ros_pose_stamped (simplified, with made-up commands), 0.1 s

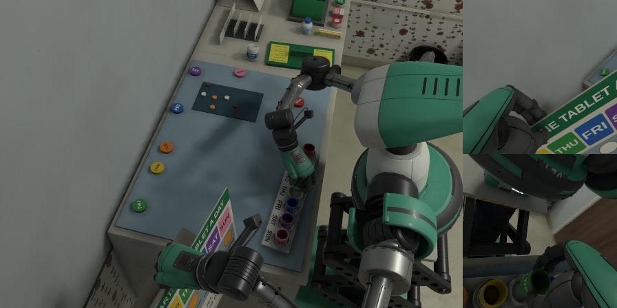R 294 -6 91, -1 0 -100, -78 62 0, 30, tips 16 25 124, 24 71 125, 5 70 125, -10 43 56, -22 42 50. L 495 461 364, 14 -2 -99, -97 20 -14, 0, tips 14 -39 124, 24 -53 125, 5 -53 125, -10 -43 56, -22 -42 51. Base. Camera 335 755 1172, 13 -59 -79, -97 -25 2
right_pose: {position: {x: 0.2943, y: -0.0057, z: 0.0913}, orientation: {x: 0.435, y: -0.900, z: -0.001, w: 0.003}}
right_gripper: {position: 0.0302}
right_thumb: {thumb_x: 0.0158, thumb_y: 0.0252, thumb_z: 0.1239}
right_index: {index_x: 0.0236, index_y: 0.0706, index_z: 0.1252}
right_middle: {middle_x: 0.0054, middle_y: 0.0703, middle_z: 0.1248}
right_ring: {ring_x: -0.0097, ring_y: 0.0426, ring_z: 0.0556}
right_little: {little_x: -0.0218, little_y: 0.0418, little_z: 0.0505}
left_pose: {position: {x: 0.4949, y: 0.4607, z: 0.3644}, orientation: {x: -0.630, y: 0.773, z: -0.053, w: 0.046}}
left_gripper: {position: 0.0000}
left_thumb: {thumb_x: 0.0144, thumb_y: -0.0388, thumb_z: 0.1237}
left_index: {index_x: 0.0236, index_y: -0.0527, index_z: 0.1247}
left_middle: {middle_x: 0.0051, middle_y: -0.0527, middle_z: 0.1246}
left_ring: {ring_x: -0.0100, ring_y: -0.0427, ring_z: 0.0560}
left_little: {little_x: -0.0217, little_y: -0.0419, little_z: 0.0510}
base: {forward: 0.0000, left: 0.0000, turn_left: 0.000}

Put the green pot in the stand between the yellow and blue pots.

right_pose: {position: {x: 0.2956, y: -0.0056, z: 0.0839}, orientation: {x: 0.435, y: -0.900, z: -0.001, w: 0.003}}
right_gripper: {position: 0.0155}
right_thumb: {thumb_x: 0.0171, thumb_y: 0.0397, thumb_z: 0.1201}
right_index: {index_x: 0.0225, index_y: 0.0617, index_z: 0.1232}
right_middle: {middle_x: 0.0054, middle_y: 0.0635, middle_z: 0.1228}
right_ring: {ring_x: -0.0098, ring_y: 0.0428, ring_z: 0.0554}
right_little: {little_x: -0.0214, little_y: 0.0418, little_z: 0.0505}
left_pose: {position: {x: 0.4944, y: 0.4606, z: 0.3658}, orientation: {x: -0.630, y: 0.773, z: -0.053, w: 0.046}}
left_thumb: {thumb_x: 0.0153, thumb_y: -0.0499, thumb_z: 0.1197}
left_index: {index_x: 0.0223, index_y: -0.0471, index_z: 0.1223}
left_middle: {middle_x: 0.0056, middle_y: -0.0472, middle_z: 0.1215}
left_ring: {ring_x: -0.0104, ring_y: -0.0422, ring_z: 0.0558}
left_little: {little_x: -0.0212, little_y: -0.0419, little_z: 0.0509}
